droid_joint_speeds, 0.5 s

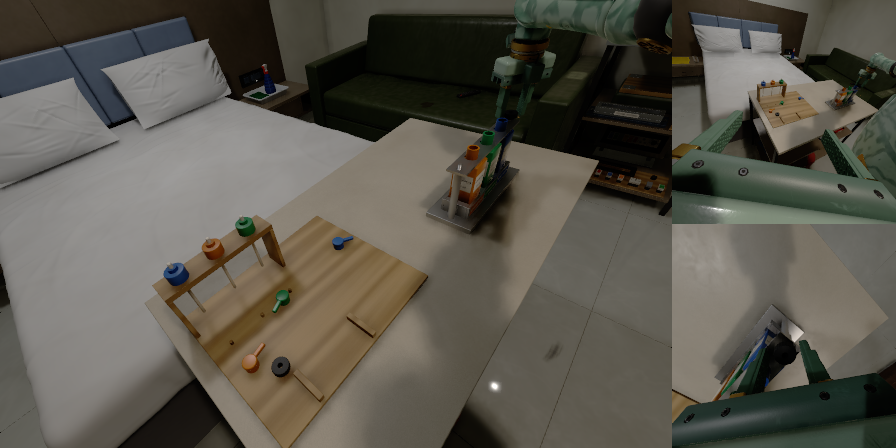R joints -52 50 84 40 93 -104 -149, -116 -789 169, 0 -1 -100, -100 -7 0, 42. L joints 38 51 -25 125 -93 69 -54, 395 107 425, 14 -93 -35, -99 -13 -6, 110. Torso joints 433. Base. Camera 350 -117 509, -1 -74 -67, -99 12 -12

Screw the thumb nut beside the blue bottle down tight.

[0.02, 0.03, -0.02, -0.06, -0.01, 0.01, -0.03, 0.98, 0.01, 0.00, -0.01, 0.00, -0.01, 0.00, 0.00, 0.00, 0.000, 0.000, 0.000, 0.000]
